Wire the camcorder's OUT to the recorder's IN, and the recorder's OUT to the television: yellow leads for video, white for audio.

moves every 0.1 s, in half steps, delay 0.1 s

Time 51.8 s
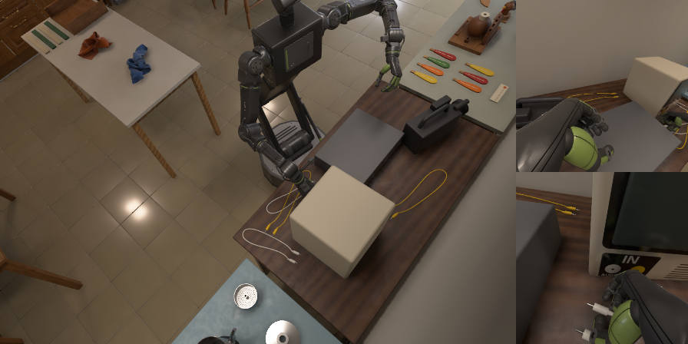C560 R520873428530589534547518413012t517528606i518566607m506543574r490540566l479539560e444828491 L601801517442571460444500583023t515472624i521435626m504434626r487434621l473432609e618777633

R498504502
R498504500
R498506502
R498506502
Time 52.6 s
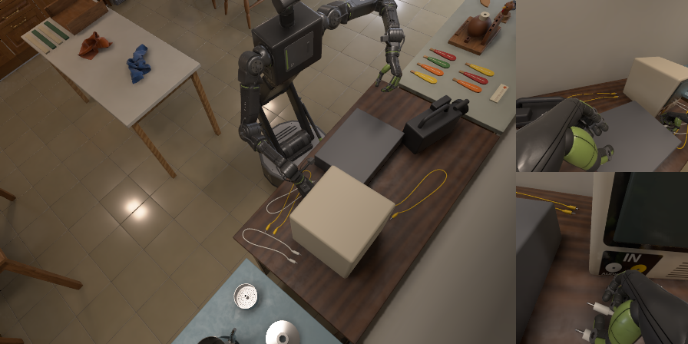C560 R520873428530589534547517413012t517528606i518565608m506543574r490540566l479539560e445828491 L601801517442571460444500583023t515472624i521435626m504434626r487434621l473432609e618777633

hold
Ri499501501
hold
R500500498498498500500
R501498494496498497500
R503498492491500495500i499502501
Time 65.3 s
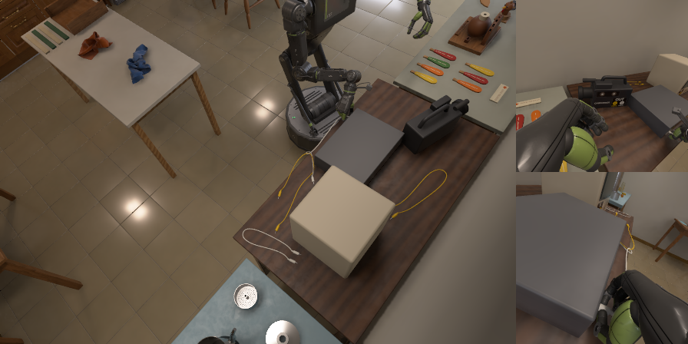C560 R572866524521596480431500428000t516536605i519556608m506546562r490544555l478542551e517840592 L653801597442571460444500583023t515472624i521435626m504434626r487434621l473432609e670777712

hold
hold
Lt500503501i500496501m500502498
Lt500514502i499484502m500513489r501509495l500503499
Lt500527502i496470501m501519472r502522480l504518491
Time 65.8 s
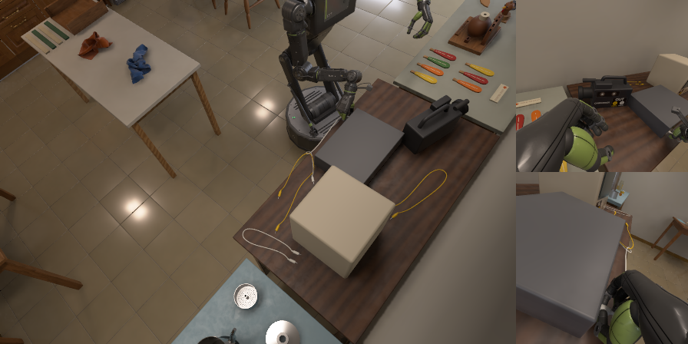C560 R572866524521596480430500428000t515536605i519556608m506546562r490544555l478542551e517840592 L653801597442571460443500582028t515476625i521429627m504439622r488436620l473432609e670777712

Lt501534498i495467497m501517461r503527458l507529474
Lt501526496i496477495m502508467r501515458l506524458
Rt507526482 Lm501503479r500502470l502510462
Li499494498r500498486l500500479
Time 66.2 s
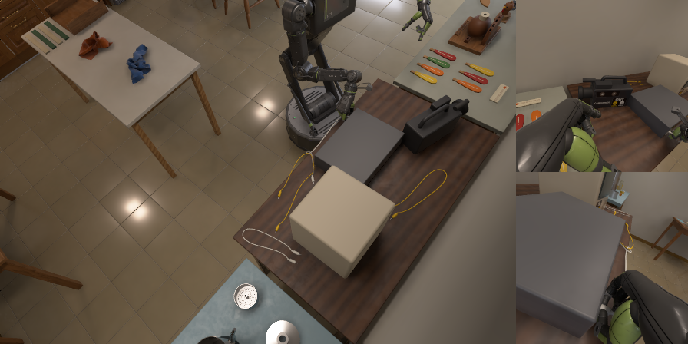C560 R572866524521596480430500428000t515536605i519556608m506546562r490544555l478542551e517840592 L653801597442571460443500582067t515510623i516399625m506456579r490460573l479462567e670777712

Rt506526481 Lt500502500m500501495r500500494l500499495
Rt506525483i506475480 Lt499499501i499501500r501500497l500500498
R507496493t503513493i503486492 L491508493500500498500t500485501i500512501l500500498
R501496496t500499500i500499500 L478520485499498496500t500484501i500512501r500500499
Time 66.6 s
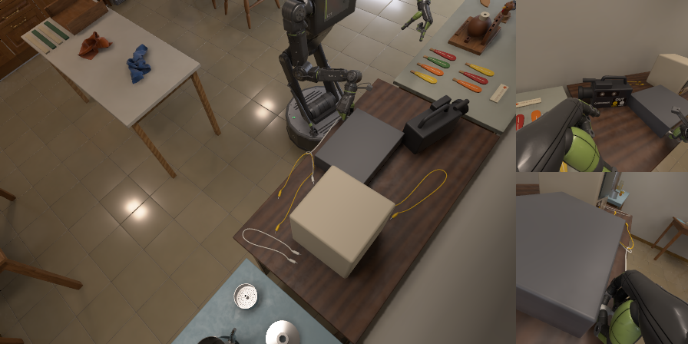C560 R572866524521596480430500428000t515536606i519556608m506546562r490544555l478542551e517840592 L652802596443571460443501582065t515509624i515402626m506457575r490460566l479461560e670777711

R500496498t500498500i500502500 L463534476495498491500i500509498
R500498500t500496500i500504500 L452546471492498489500t500496499i500509489
Rt501492501i499508499m500499503r500498502l500499502 L441554463494492487500t500500497i501512482
Rt502493501i499508499m500499506r500499504l500499503 L434556456498484486500t501494493i501510485
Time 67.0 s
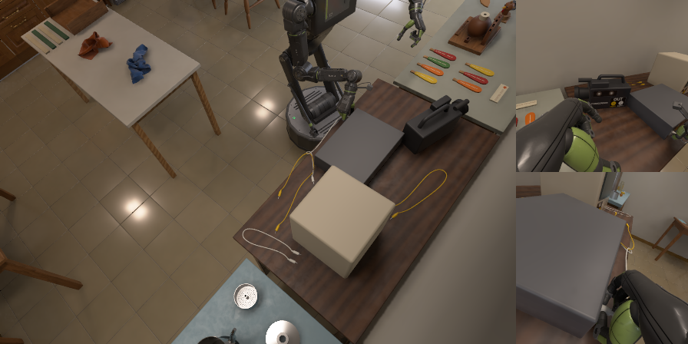C560 R573866524522595480431500428007t515531606i518561608m506545563r490543556l478542551e517840592 L643812590449574455441508580043t515496624i516419615m506457575r490460566l479461560e668792705

R493488503t502498500i499505499r500498507l501498506 L433556448504474488500t501489484i501509492
R489468506i500501500m500500506r500500504l501499503e493498491 L438554442511462492500t500490484i501510498
R481450505496496497500m500500505r500499502 L447544446513458494500t500491489
R471438502491492491500m500499505r500500502l500500502 L456536453513462496500t501491496
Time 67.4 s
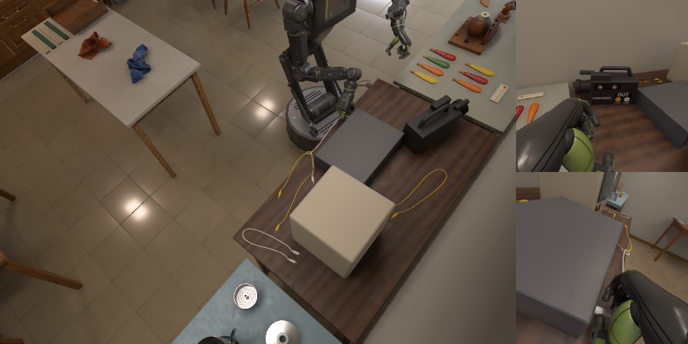C560 R571860525523595479432500427011t517529606i518566608m506544571r490542562l479540556e514839591 L631825577466579450423507564025t516483608i517431607m506457575r490460566l479461560e656820682

R458428498486486484500 L463530462510470498500t501490498i500503500
R449420490481480477500t500499500 L474522474506478499500t500498499i501504499m500500499
R443420488478476470500m500500501r500500502l500500502e402492506 L484512485502486498500t500491497i502513495m500500497r500500498l500499498
R443420488478476470500e396486509 Lt500499500i500501500m500499500r500500501l501500500
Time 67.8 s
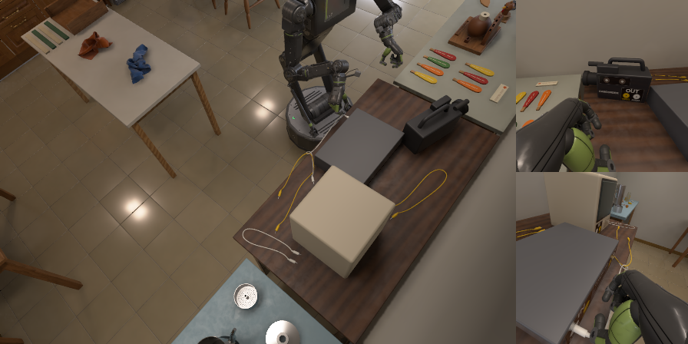C560 R561843522541586471442500418011t517528606i518565608m506543574r490541564l478540558e498839592 L625830571475582448413505549013t517475606i518437606m506457573r490460566l478461559e646828669

R451428489482478473500e409482511 L500500502t500498501i499497502r500500501l500500501
R461438490485482476500i500501500r500499501l501499501 L502500502t501500501i499494503r500500501
R469450493489486480500 Lm500500501
R476464496492490487500
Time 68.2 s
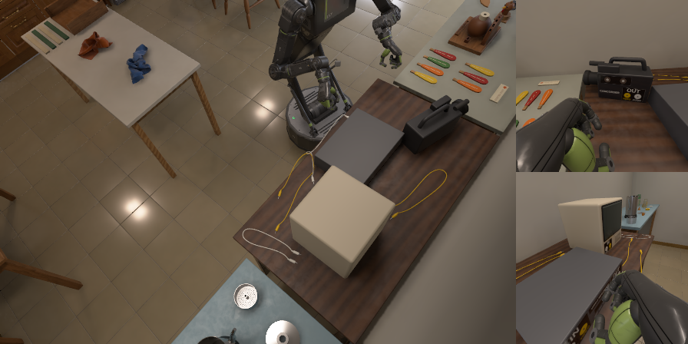C560 R552829520560573469455500411012t517528606i518566608m506544574r490541566l479539560e481835595 L625830571476582448413505549012t518472606i518434608m506456574r490460566l478461560e646828669

R484478498495494491500
hold
R500496502 L500498502
hold
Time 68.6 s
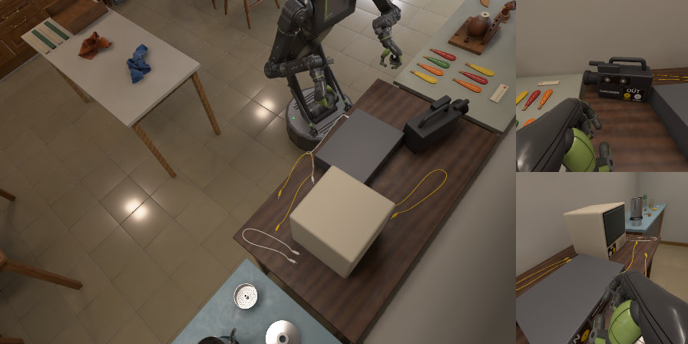C560 R551826520564570469457500410012t517528606i518566608m506544574r490541566l479539560e478834596 L625830571476582448413505549012t518472606i518434608m506456574r490460566l478461560e646828669

hold
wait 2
L502500502
hold
hold
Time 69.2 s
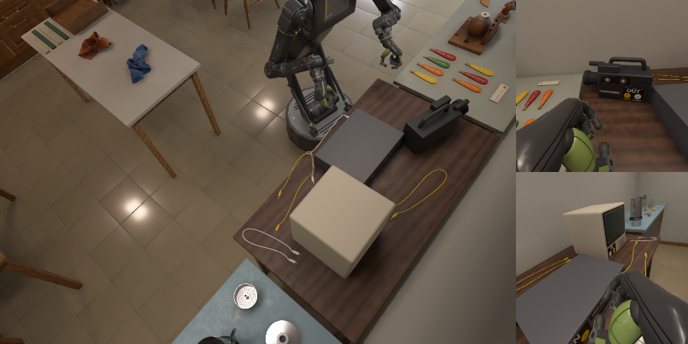C560 R551826520564570469457500410012t517528606i518566608m506544574r490541566l479539560e478834596 L625831571476582448413505549012t518472606i518434608m506456574r490460566l478461560e646828669

hold
B500498500
B501494500
B503488501
B504482501
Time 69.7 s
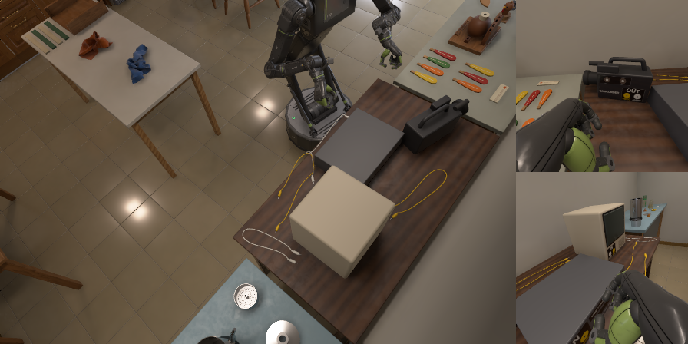C560 R549826518564570469457499410012t517528606i518566608m506544574r490541566l479539560e476834594 L624831570476582448413505549012t518472606i518434608m506456574r490460566l478461560e644828667

B505477501
B506471501
B508466501
L498498500 B509461502
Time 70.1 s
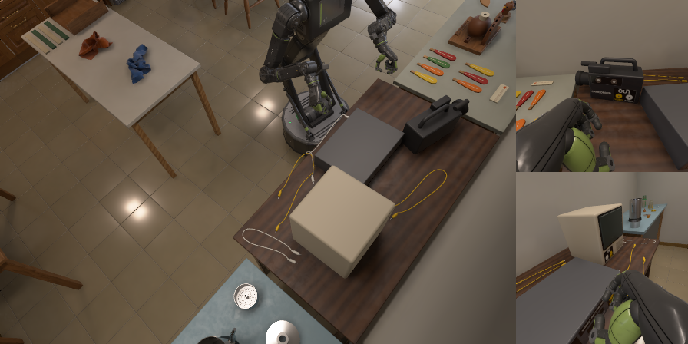C560 R541826509564570469457499410012t517528606i518566608m506544574r490541566l479539560e468834584 L615831560476582448413505549012t518472606i518434608m506456574r490460566l478461560e635828658

B510457502
B510452502
B511449502
B512446502
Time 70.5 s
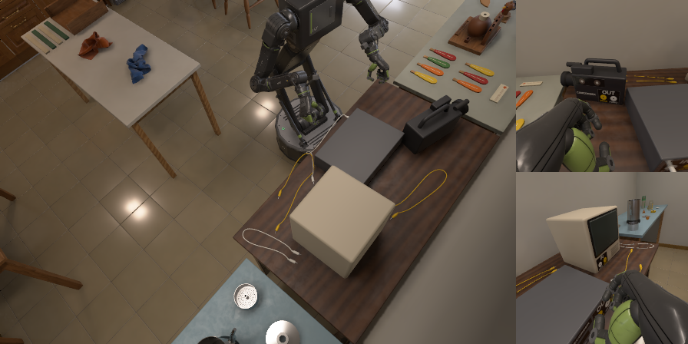C560 R527826493564570470458499409012t517528606i518566608m506544574r490541566l479539560e453834568 L601831545476582448413505548012t518472606i518434608m506456574r490460566l478461560e620828643

B513443502
B514439503
B514437503
B514436503
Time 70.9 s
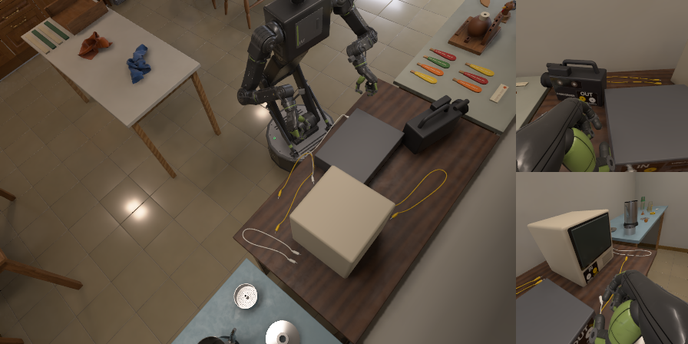C560 R510826473564570470459499409012t517528606i518566608m506544574r490541566l479539560e436834547 L584831525477582448412505548012t518472606i518434608m506456574r490460566l478461560e602828624

B514436503
B515435503
B515435502
B514436502
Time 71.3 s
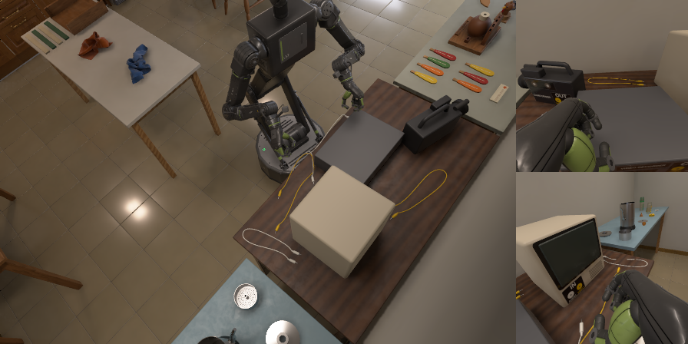C560 R491826451565570471459499409012t517528606i518566608m506544574r490541566l479539560e416834525 L564831504477582448412505547012t518472606i518434608m506456574r490460566l478461560e582828603

B514437503
B514438503
B513441503
B512444502
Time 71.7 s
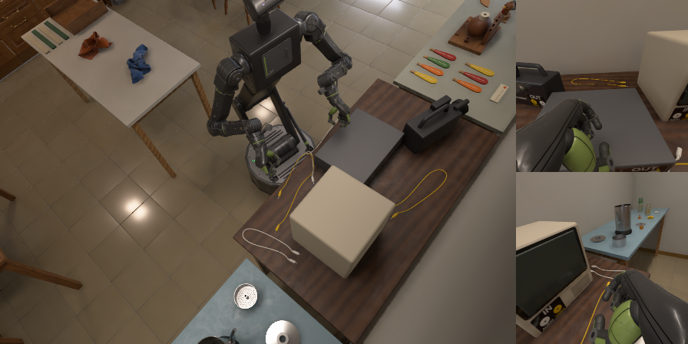C560 R473826429565570472460500408012t517528606i518566608m506544574r490541566l479539560e398834503 L546831483478582448411505546012t518472606i518434608m506456574r490460566l478461560e563828583

B512446502
B511450502
B510454502
B509458502
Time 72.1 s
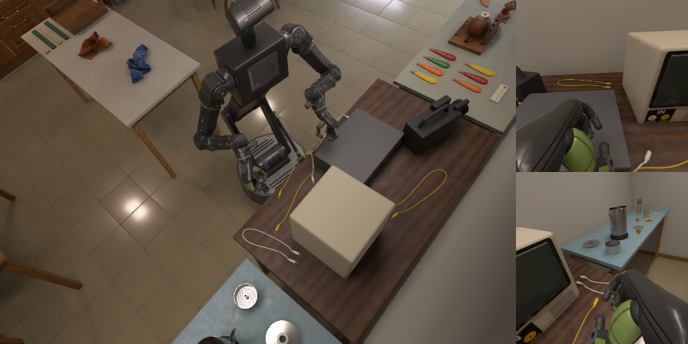C560 R459826412565570472461500408012t517528606i518566608m506544574r490541566l479539560e383834485 L531831466478582448411505546012t518472606i518434608m506456574r490460566l478461560e548828566

B509463502
B507469501
B506474501
B505479501
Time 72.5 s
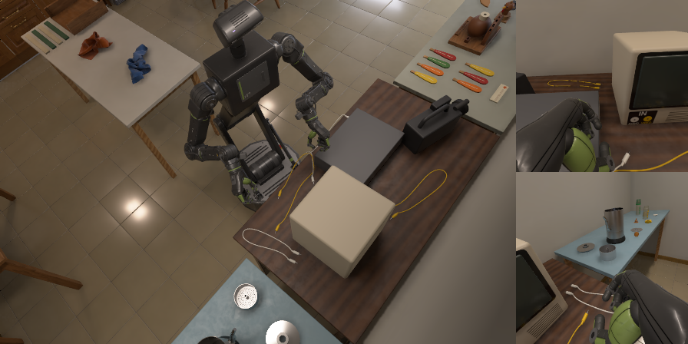C560 R450826401565570472461500408012t517528606i518566608m506544574r490541566l479539560e374834474 L522831455478582447411505545012t518472606i518434608m506456574r490460566l478461560e538828555

B504484501
B502490500
hold
hold
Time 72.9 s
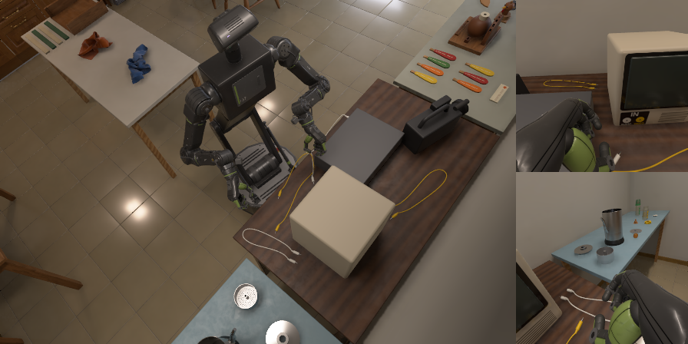C560 R447826397565570472461500408012t517528606i518566608m506544574r490541566l479539560e371834470 L519831451478582448411505545012t518472606i518434608m506456574r490460566l478461560e535828551

hold
hold
hold
hold
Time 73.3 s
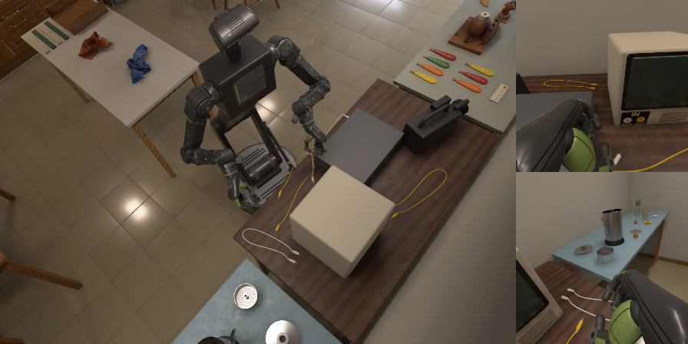C560 R447826397565570472461499408012t517528606i518566608m506544574r490541566l479539560e371834470 L519831452478582447411505545012t518472606i518434608m506456574r490460566l478461560e535828551

hold
hold
hold
L490510497500490498500
L481526491503478496500
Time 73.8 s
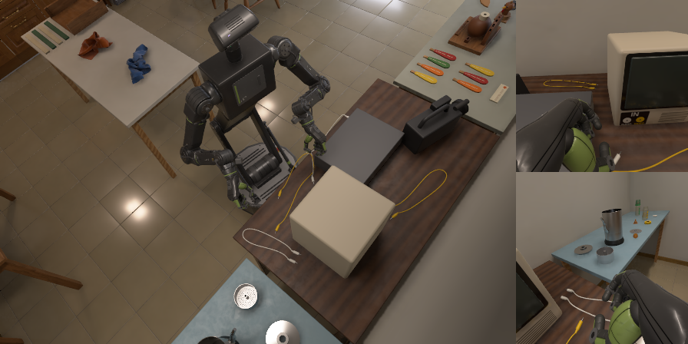C560 R447826397565570472461500408012t517528606i518566608m506544574r490541566l479539560e371834470 L519831452479582447410506544012t518472606i518434608m506456574r490460566l478461560e533829550

L477540480507468497500
L476552470509460497500
L476564460510454499500e423520430
L482572457514450504500e422512424
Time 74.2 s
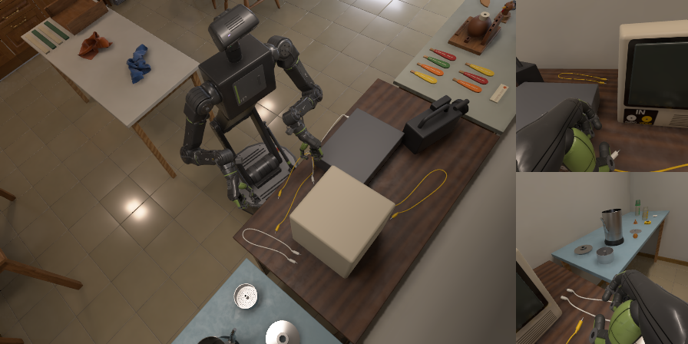C560 R447826397565570472461499408012t517528606i518566608m506544574r490541566l479539560e371834470 L515842446494585448402505520012t518472606i518434608m506456574r490460566l478461560e519835538

L502572472513450506500e434506440
L520572491513452506500e451502460
L522570501509468505500
L516564504504484503500
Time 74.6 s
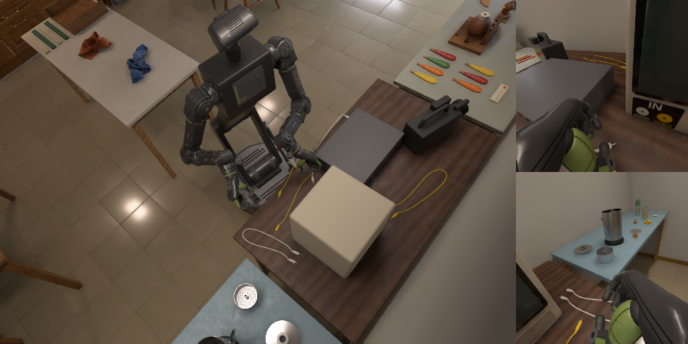C560 R447826397565570472461500408012t517528606i518566608m506544574r490541566l479539560e371834470 L516858441508590457401501484012t518472606i518434608m506456574r490460566l478461560e507836529

L507552505
L501536504
L500518502
L500504502
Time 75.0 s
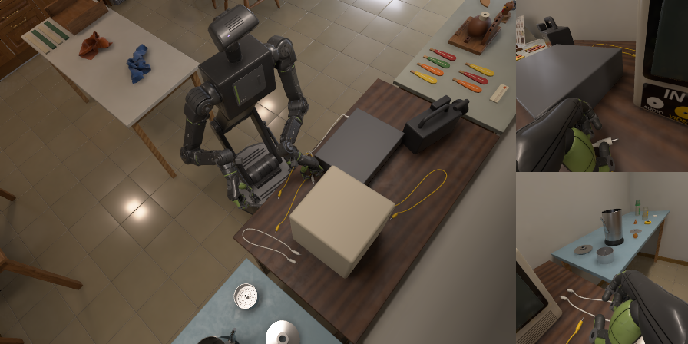C560 R447826397565570472461500408012t517528606i518566608m506544574r490541566l479539560e371834470 L518869441509591459402501480012t518472606i518434608m506456574r490460566l478461560e506837530

hold
hold
hold
L502498502500498502500
L502502502500496502500
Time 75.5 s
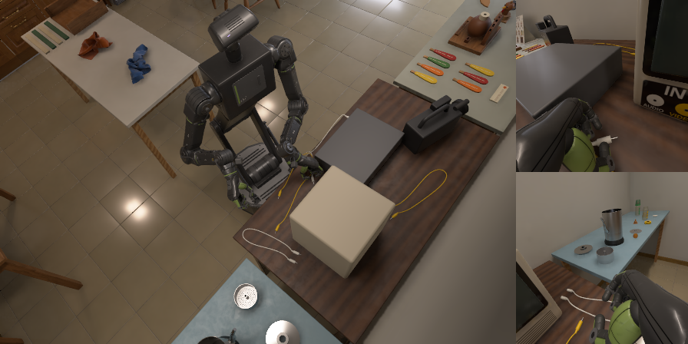C560 R447826397565570472461500408012t517528606i518566608m506544574r490541566l479539560e371834470 L518869441509591459402500479012t518472606i518434608m506456574r490460566l478461560e506837530

L502506500500492500500
L502508500500490500500
L502508500500492500500
L500508502500494500500
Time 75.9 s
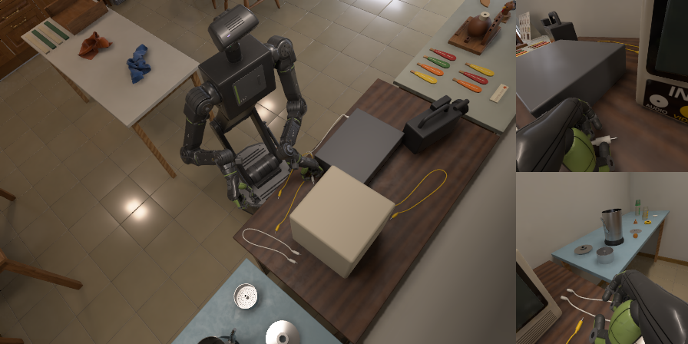C560 R447826397565570472461500408012t517528606i518566608m506544574r490541566l479539560e371834470 L518871441511591459404500473012t518472606i518434608m506456574r490460566l478461560e504837528

L500508502500494500500
L502508502
L502508502
L500506502
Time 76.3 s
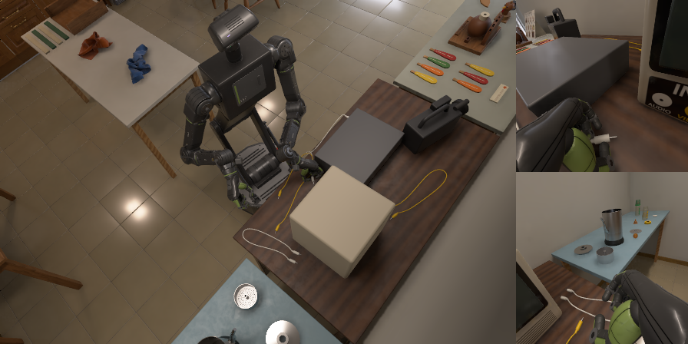C560 R447826397565570472461500408012t517528606i518566608m506544574r490541566l479539560e371834470 L518873441512591460404500471012t518472606i518434608m506456574r490460566l478461560e503837528

L500504502
L500504502
L500504502
L500504502
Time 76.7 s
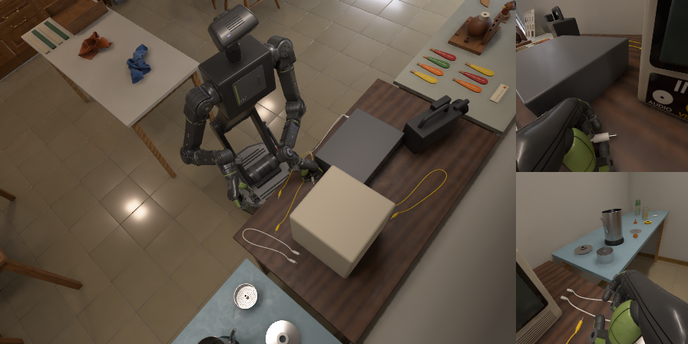C560 R447826397565570472461500408012t517528606i518566608m506544574r490541566l479539560e371834470 L518875441512591460404500471012t518472606i518434608m506456574r490460566l478461560e502837528

L500504502
L500504502
L500506502498500502500
L500498502500500500500
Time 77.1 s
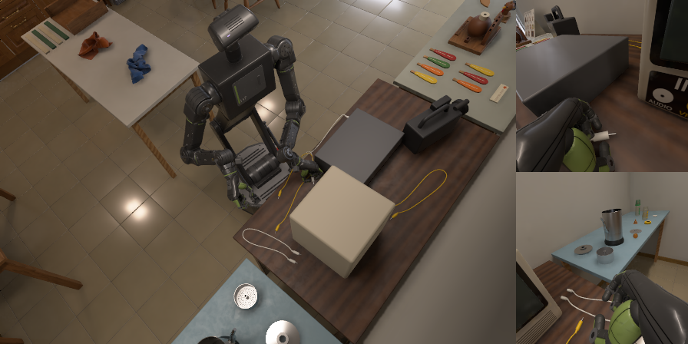C560 R447826397565570472461500408012t517528606i518566608m506544574r490541566l479539560e371834470 L518875441512590459404500471012t518472606i518434607m506456574r490460566l478461560e502837528

Lt499501501
hold
L502498502
hold
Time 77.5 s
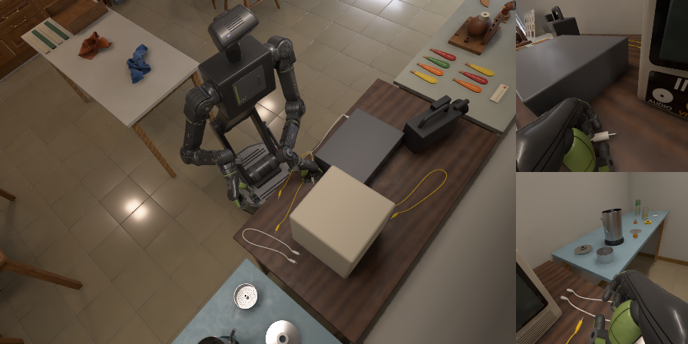C560 R447826397565570472461500408012t517528606i518566608m506544574r490541566l479539560e371834470 L518875441512591460404500471012t517472606i518434608m506456574r490460566l478461560e502837528

hold
L500498502498500502500
Lt500495500i500505500
hold
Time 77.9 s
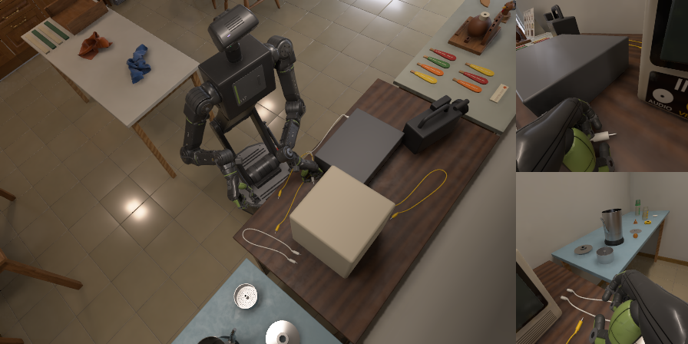C560 R447826397565570472461500408012t517528606i518566608m506544574r490541566l479539560e371834470 L518875441512591459404499471011t517472607i518435608m506456574r490460566l478461560e502837528

L502498502i500505500
Li500505500
Lt500499500i501505500
Lt500498500i501505500
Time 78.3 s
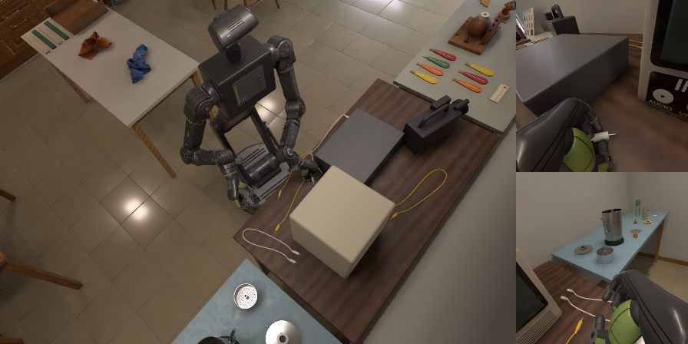C560 R447826397565570472461500408012t517528606i518566608m506544574r490541566l479539560e371834470 L518875441512591459404499471003t517467607i518441608m506456574r490460566l478461560e502837528

Lt500497500i500501500
Lt501495497i501506497m500500499l501500499
Lt502484490i503517489m500500497r500500497l501500497
Lt504475482i506525481
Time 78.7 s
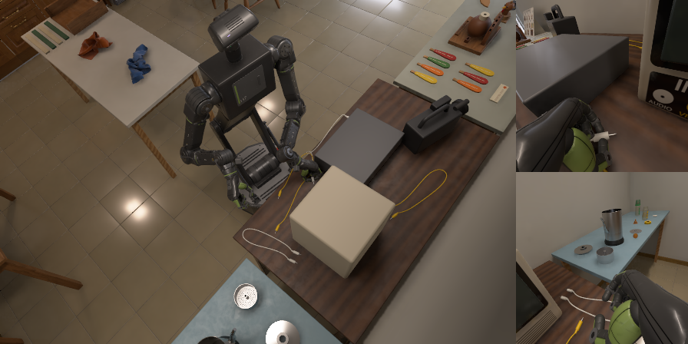C560 R447826397565570472461500408012t517528606i518566608m506544574r490541566l479539560e371834470 L518875441512590459404499471000t518465606i519444607m506456573r490460565l479461559e502837528

Lt504472480i506525479m500500497r500500497l501500497
Li506525480m500500497r500500497l501500497
Lm500500497r500500497
Lt503476483i505523483m500500497r500500497l500500498
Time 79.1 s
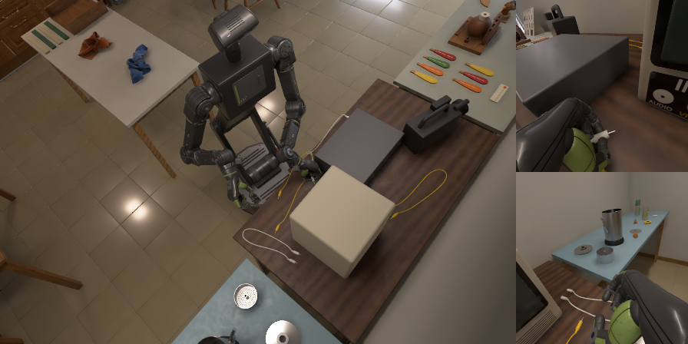C560 R447826397565570472461500408012t517528606i518566608m506544574r490541566l479539560e371834470 L518875441512590459404499471000t518464606i519444607m506456569r490460561l479461555e502837528

Lt503480487i505520486m500500497r500500497l500500498
Lm500500497l500499498
Lm500500497r500499498l500499498
R500496502 L500498502
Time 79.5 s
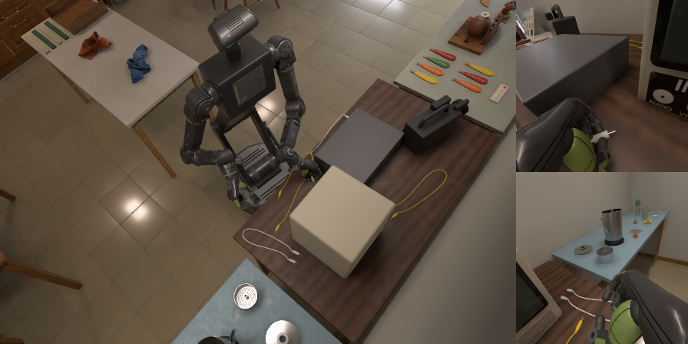C560 R447826397565570472461500408012t517528606i518566608m506544574r490541566l479539560e371834470 L518875441512590459404499471000t518464606i519444608m506456565r490460558l479460553e502837528

R498480498500496500500t500503499i500497499m500500499l500500499 L500490502m500499498r500499499l500499499
R495458491500492500500t500502500i500497500m499500500l500501500 L500480502
R492440485500488500500t500505498i500495498m500500499r500500499l500500499 L500470502m500499498r499499499l500499499
R491426478500484500500t500502501i500497501m500500501r500500501l500500501 L500460502
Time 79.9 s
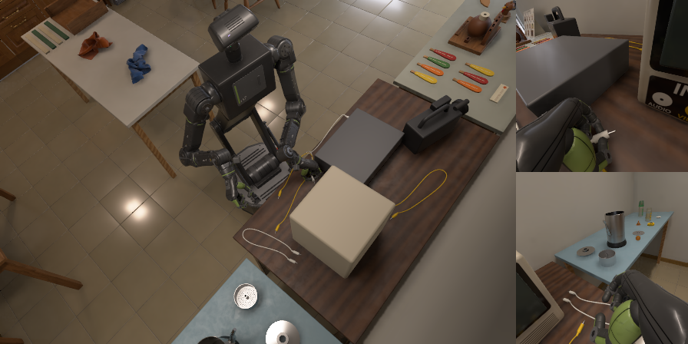C560 R446819395567570476466500406008t517531605i518563607m506543574r490540566l479539559e370831463 L518872441512590459404499471000t518464606i519444608m506455563r490459557l478459552e502837528

R490414474500482500500t501504499i501495498m500500499r500500499l500500499 L498444502498502500500
R488410474500482500500t500500501i500498501m500500501r500500501l500500501e487450421 L492428501496506499500t502480487r500498499
R489416478500484500500t500502499i500497499m500501500r499500500l500500499e488450431 L484414502492510497500e513494492
R490428482500486500500t500507497i501492497m500500497r500500497l500500498 L475406502488514496500t503479486i505521485e515492492
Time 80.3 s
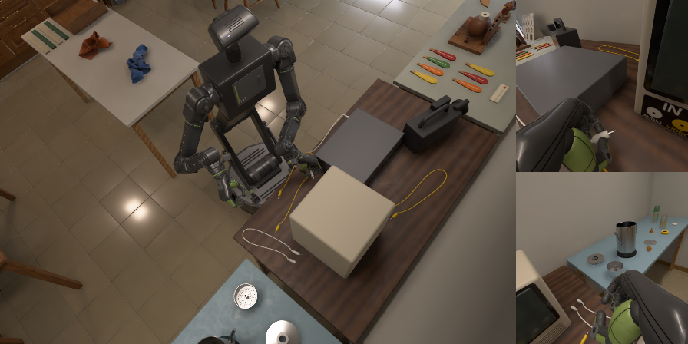C560 R444800389569571485479500402003t518533606i518560607m506543574r490540566l479539559e368822447 L516856441511589456403499475000t518464606i519444608m506455562r490457556l478459551e504836527

R492442487500488500500t500501500i500499500m500500501r500499500l501500500 L473400502486518496500t503477483i505523482e512492488
R495460491500492500500t501504499i501496499m500500499r500500499l501500499 L474404500488518498500t503474481i506525480e509492483
R498478498500496500500t500497502i499504502m500500502r500500502l500500502 L478414501490514499500t504473479i507526478e507488479
Rl500500501 L480426501490512499500e505488479
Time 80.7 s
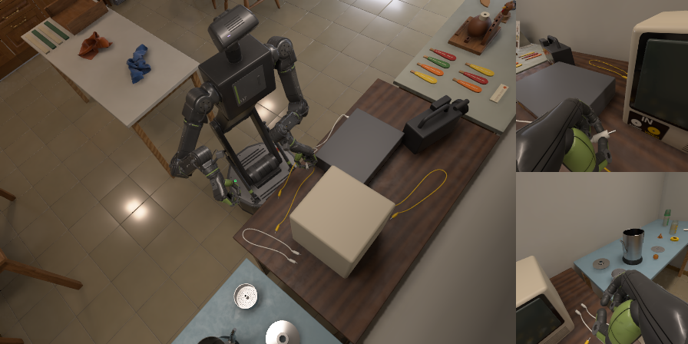C560 R442791387570571490486500401000t518537605i519556606m506543573r490540565l479539558e368816440 L510836440506584447401500487000t518464606i519444608m506455562r490457556l478459551e506834524

Rt499497502 L484444500492510499500e505490482
Rm500500501 L490460501494508499500e513490484
L493478503e514492490
L500492502
